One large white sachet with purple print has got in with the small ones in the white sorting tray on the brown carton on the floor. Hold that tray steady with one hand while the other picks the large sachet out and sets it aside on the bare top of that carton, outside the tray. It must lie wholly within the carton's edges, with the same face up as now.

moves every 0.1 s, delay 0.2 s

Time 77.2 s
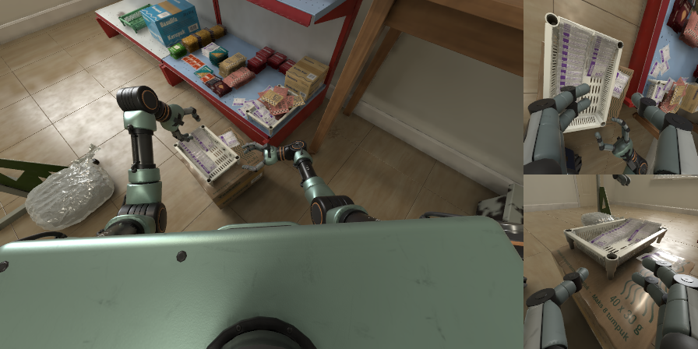C564 R486666352404528503500489599071t500458645i512551647m488540646e551620275 L432634366522590539551456574058t500538646i512463647m488463647e420616272

R519475493508498501500i500493500
R513482495506498501500i500494500
R508490497
hold
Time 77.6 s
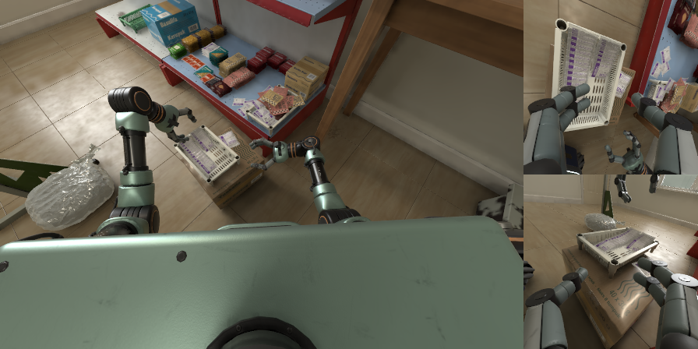C564 R494656348404528503497477597067t500458645i512544647m488541646e556623269 L430633365522590538551456574058t500538646i512463647m488463647e419616272

hold
hold
hold
hold
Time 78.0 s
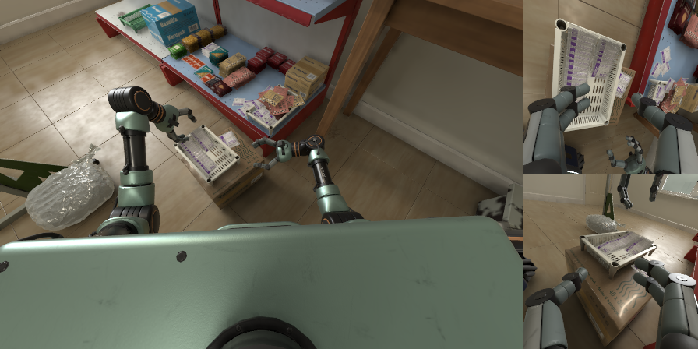C564 R496654348404528503496475597066t500458645i512541647m488541646e557623268 L430633365522590538551456574058t500538646i512463647m488463647e419616272

hold
hold
hold
hold
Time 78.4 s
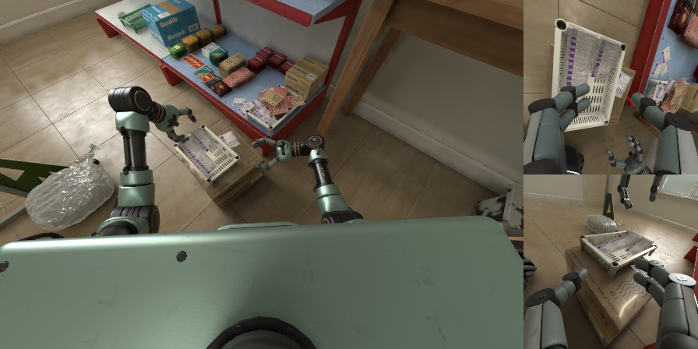C564 R496654348404528503496475597066t500458645i512541647m488541646e557623269 L430633365522590538551456574058t500538646i512463647m488463647e419616272

hold
hold
hold
hold
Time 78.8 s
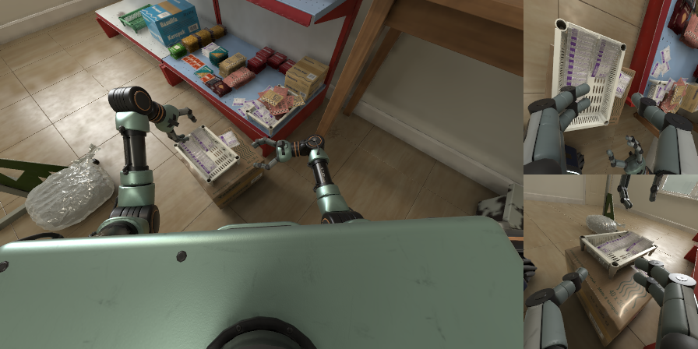C564 R496654348404528503496475597066t500458645i512541647m488541646e557623269 L430633365522590538551456574058t500538646i512463647m488463647e419616272

done
